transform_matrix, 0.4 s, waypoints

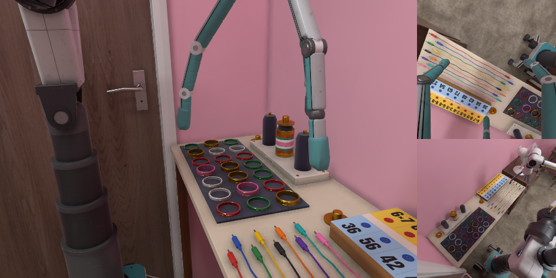R 311 -571 320, 0 1 -100, 0 100 1, 175, tips 0 -96 200, 83 48 200, -83 48 200. Base. Camera 170 -866 416, 23 92 -32, 97 -25 -4
matrix: -1.000 0.001 -0.003 0.311 0.001 1.000 0.007 -0.571 0.003 0.007 -1.000 0.320; gripper: 0.175; thumb: 0.000 -0.096 0.200; index: 0.083 0.048 0.200; middle: -0.083 0.048 0.200
base: 0.000 0.000 0.000

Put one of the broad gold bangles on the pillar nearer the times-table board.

matrix: -1.000 -0.001 -0.002 0.311 -0.001 1.000 0.002 -0.564 0.002 0.002 -1.000 0.324
base: 0.000 0.003 0.000
